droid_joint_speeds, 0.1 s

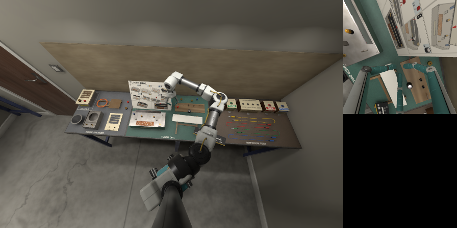R joints 83 66 -82 89 -97 92 -68, 524 -393 151, 0 -6 -100, 1 -100 6, 24, tips 0 -18 199, 16 9 200, -16 9 199. Torso joints 436. Base. Head -35 62. Camera 34 -47 1080, 38 -26 -89, -57 -82 0

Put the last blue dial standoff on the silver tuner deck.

[-0.18, 0.35, 0.00, -0.21, -0.09, -0.27, -0.56, 0.87, 0.000, 0.000, 0.000, 0.000, 0.000, 0.000, 0.000, 0.000, 0.000, 0.000, 0.000, 0.000, 0.00, 0.00, 0.00]
